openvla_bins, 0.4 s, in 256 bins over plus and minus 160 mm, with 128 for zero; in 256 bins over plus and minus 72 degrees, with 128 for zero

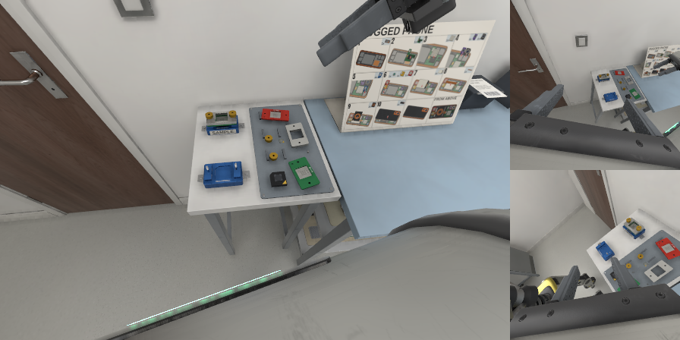R 100 -165 250, -72 35 60, 27 -65 71, 58. L -311 -95 -32, 17 -34 93, 95 29 -7, 110. Base. Head -17 56. Camera 1330, 0 -56 -83

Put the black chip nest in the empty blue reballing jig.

119 170 189 135 124 115 134 128 128 128 128 128 128 255 128 128 128 128 128
